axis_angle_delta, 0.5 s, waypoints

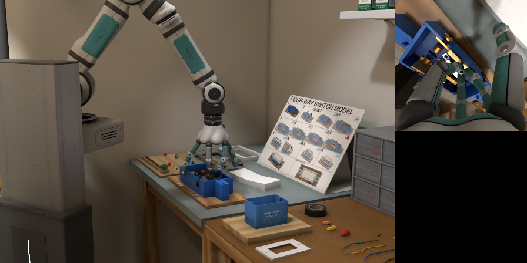R 310 -357 61, -1 0 -100, -66 -75 1, 8, tips 0 -12 146, 89 -29 145, 7 10 146, -7 10 147, -89 -29 145. Base. Camera -1103 -1153 521, 84 51 -20, 52 -86 -1

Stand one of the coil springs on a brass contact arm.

position: 0.0 0.0 -0.2; gripper: 0.9; thumb: 0.0 -0.1 0.0; index: 0.1 0.0 0.0; middle: 0.0 0.1 0.0; ring: 0.0 0.1 0.0; little: 0.0 0.0 0.0
base: 0.0 0.0 0.0
